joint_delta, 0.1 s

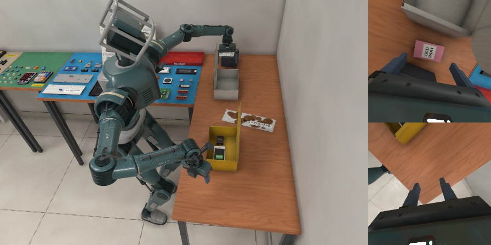R joints 108 74 -114 113 93 -72 -33, 428 -330 143, 14 11 -98, 94 -34 9, 50. L joints 85 71 -107 38 117 -80 -116, 400 664 74, 4 -19 -98, -98 -20 0, 108. Torso joints 389. Base. Camera 594 -955 1099, -23 68 -70, 97 24 -8

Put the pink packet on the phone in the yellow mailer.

R500500500500501499500500 L436470493474555548481500 B500500500
